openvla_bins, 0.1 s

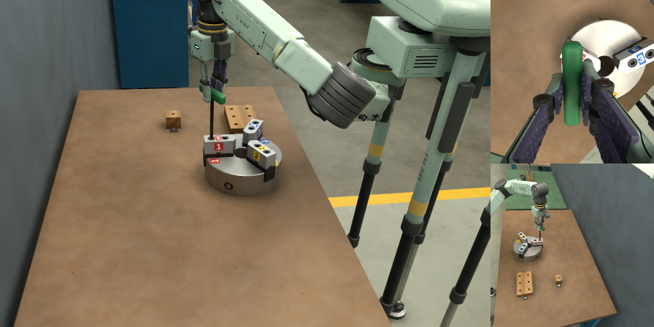R -77 -165 1112, -5 83 56, 78 -32 54, 17. Base. Camera 1544, 5 -83 -55

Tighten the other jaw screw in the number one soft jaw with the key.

128 128 128 125 164 154 0 128 128 128
